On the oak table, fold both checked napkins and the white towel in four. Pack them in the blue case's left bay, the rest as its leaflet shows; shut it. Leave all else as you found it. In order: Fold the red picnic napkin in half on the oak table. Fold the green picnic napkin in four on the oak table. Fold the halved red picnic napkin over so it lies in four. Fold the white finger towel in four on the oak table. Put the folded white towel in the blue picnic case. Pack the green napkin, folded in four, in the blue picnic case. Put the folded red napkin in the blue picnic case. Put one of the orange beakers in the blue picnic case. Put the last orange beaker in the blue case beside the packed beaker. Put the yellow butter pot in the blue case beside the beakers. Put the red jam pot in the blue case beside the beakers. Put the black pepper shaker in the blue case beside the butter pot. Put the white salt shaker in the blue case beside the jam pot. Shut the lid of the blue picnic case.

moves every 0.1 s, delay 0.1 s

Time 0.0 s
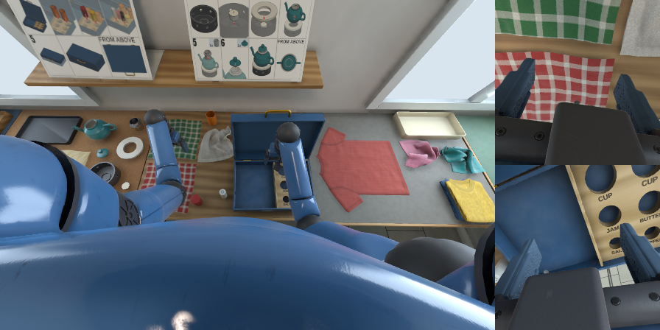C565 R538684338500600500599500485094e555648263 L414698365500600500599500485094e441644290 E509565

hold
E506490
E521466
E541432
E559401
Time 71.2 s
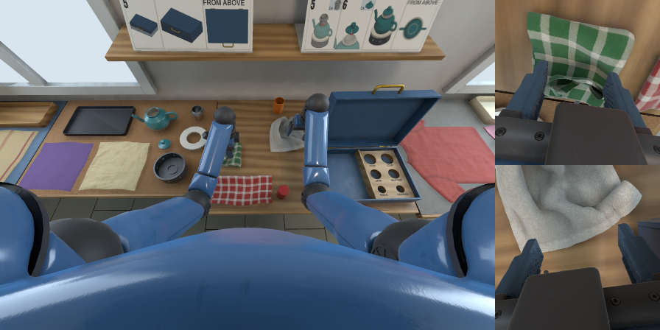C563 R565672380500598521600500500090e561640292 L486684363500600502499502400066e463642287 E500563

L503511499499499500500
L502512499
L500513499499500500500
L497513499
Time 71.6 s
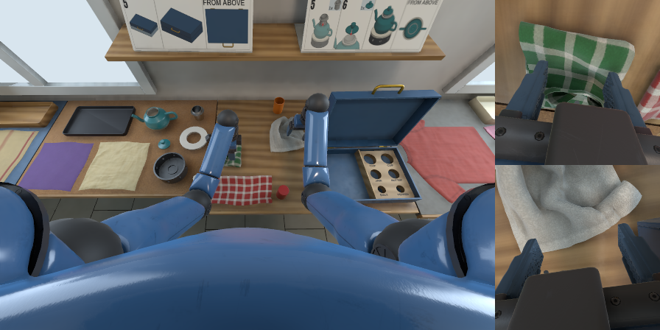C563 R565672380500598521600500500090e561640292 L487688363500600501500501400066e463642287 E500563

L495511500
L493506501
L492501500
L489499500
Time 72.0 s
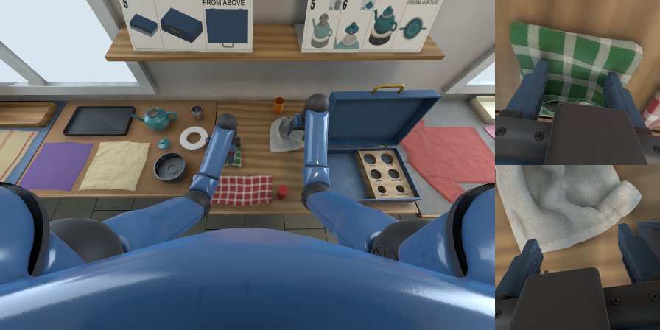C563 R565672380500598521600500500090e561640292 L484692363500600500500500400066e462643286 E500563

L487500499
L486500499
L486500500
L486500500
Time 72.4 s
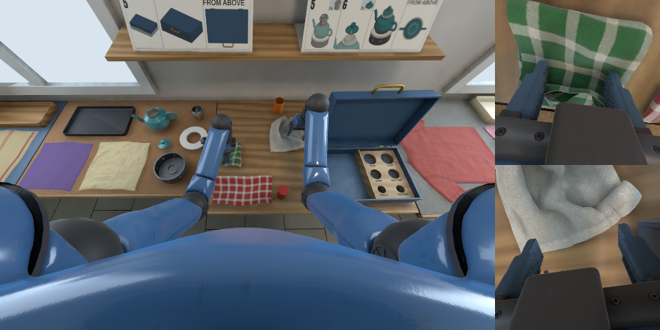C563 R565672380500598521600500500090e561640292 L479692363500600500500500400066e460643285 E500563

L486500500
L487502500
L488503500
L489505500
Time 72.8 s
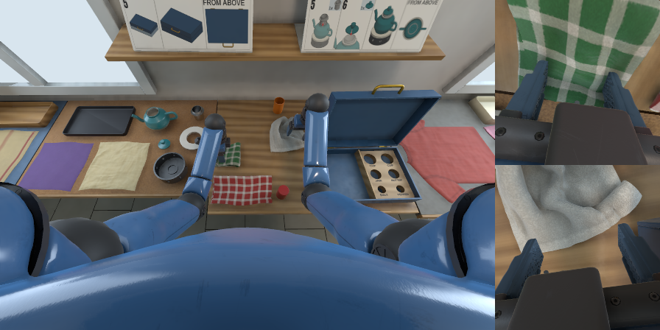C563 R565672380500598521600500500090e561640292 L473693363500600500500500400066e458644285 E500563

L490506500
L492506499
L495505500
L498503500
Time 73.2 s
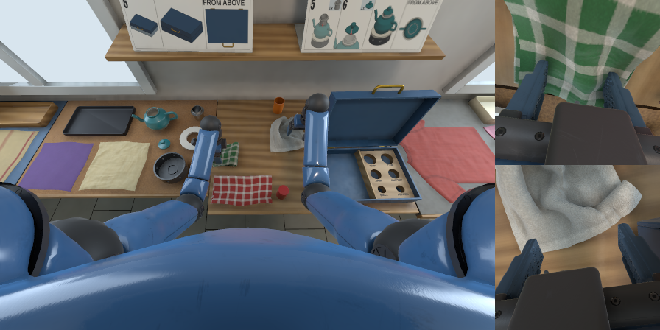C563 R565672380500598521600500500090e561640292 L469695363500600500500500400066e456644284 E500563

hold
hold
hold
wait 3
L499495500
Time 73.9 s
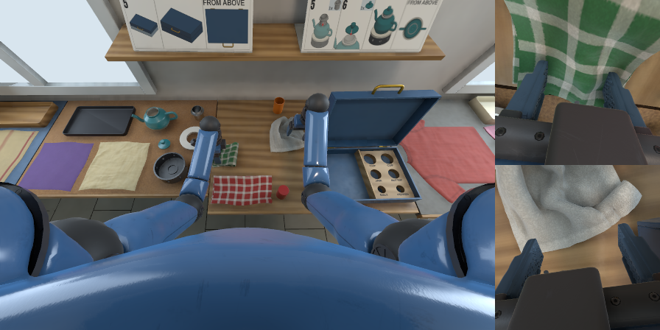C563 R565672380500598521600500500090e561640292 L469696363500600500500500400066e456644284 E500563

L499489499
L500483500501500500500
L500478499502500500500
L500476495504500500500
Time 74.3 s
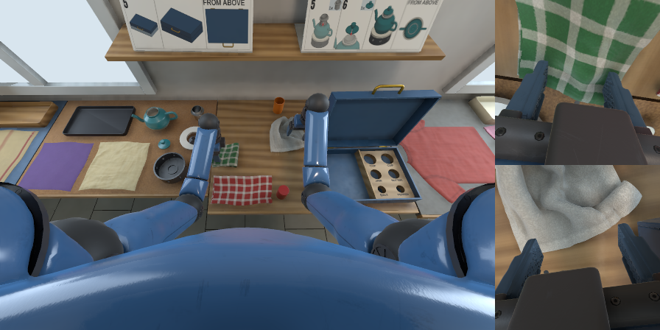C563 R565672380500598521600500500090e561640292 L468689362500600502500502400066e456644284 E500563

L500478491505500500500
L500482491505500500500
L500487493504500500500
L500494496
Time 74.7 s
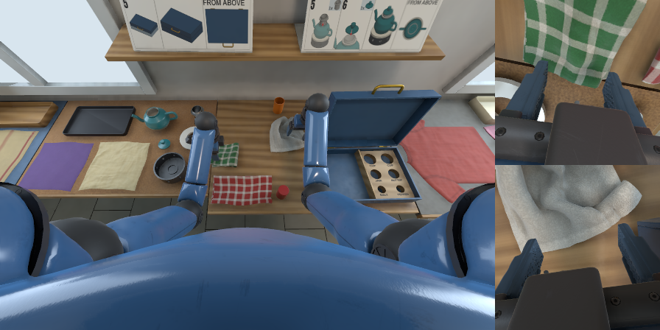C563 R565672380500598521600500500090e561640292 L468681359500600509500509400066e456647279 E500563

hold
L500500500
hold
L500499500500500500497
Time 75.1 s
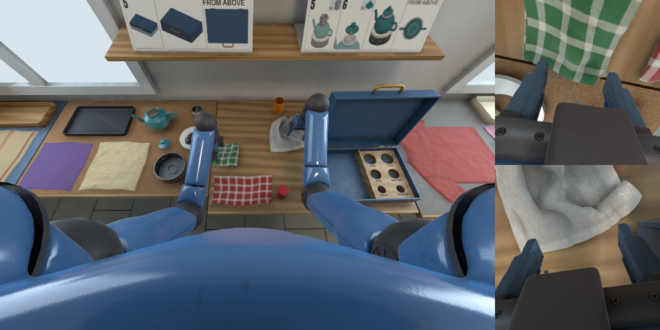C563 R565672380500598521600500500090e561640292 L468681359500600509500509400066e456647278 E500563

L500500497500497500497
L500500493500493500500
L500500488501489499500
L500500485501486498495
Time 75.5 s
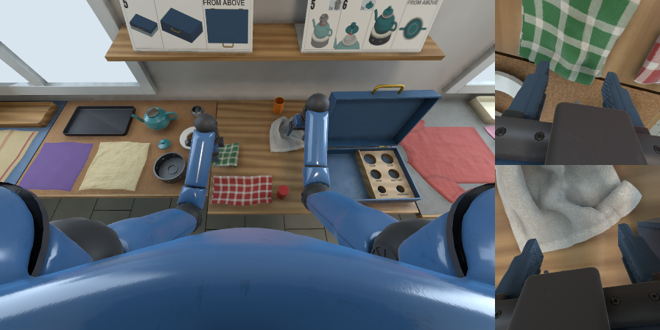C563 R565672380500598521600500500090e561640292 L468680356500600510510510401063e456648276 E500563

L500500484501484498500
L500500484501484498496
L500500484501484498500
L500500485501485498497
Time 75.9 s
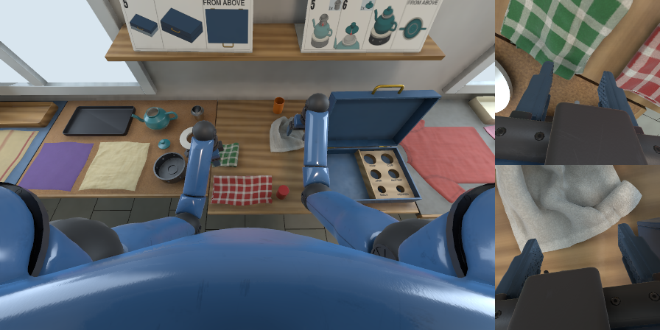C563 R565672380500598521600500500090e561640292 L468681348500599512537511408051e455650268 E500563

L500501486501485499500
L501501485500484499497
L501501485500484498500
L500501486501485498497
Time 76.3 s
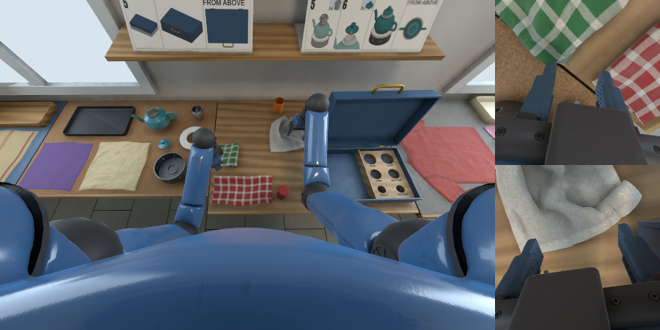C563 R565672380500598521600500500090e561640292 L469681343500599512555510417048e454651262 E500563

L500501487501485498500
L500501487501484498500
L500501487499484498500
L501502487498485499496
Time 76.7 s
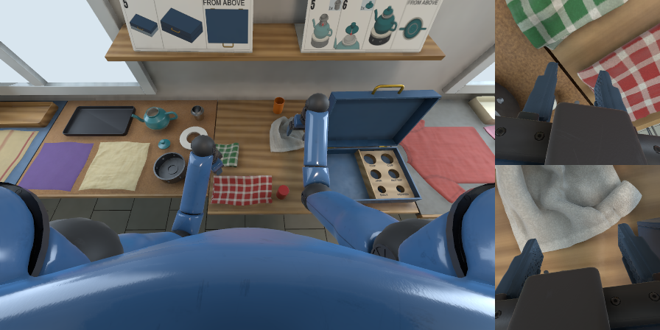C563 R565672380500598521600500500090e561640292 L469682337500599513574509433045e453652256 E500563

L501503488498485499500
L500504488498484499500
L500504488497484499500
L500505488497485499497
